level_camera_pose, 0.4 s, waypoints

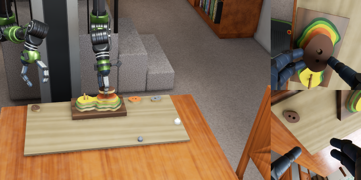R -406 929 1510, 29 81 -50, 94 -35 -2, 53, tips 0 -35 146, 12 34 147, -12 34 147. L -106 964 1530, 2 100 3, 29 2 -96, 40, tips 0 29 145, 12 -30 146, -12 -25 146. Camera 1096, 2 54 84, 100 -4 0
R398732627529581450594465498053t500500500i500500500m500500500 L474741633502600503529502404040t500500500i500500500m500500500

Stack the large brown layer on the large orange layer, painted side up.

Rm500499500 L474744633502600503529502404024t500493499i500508498m500502500
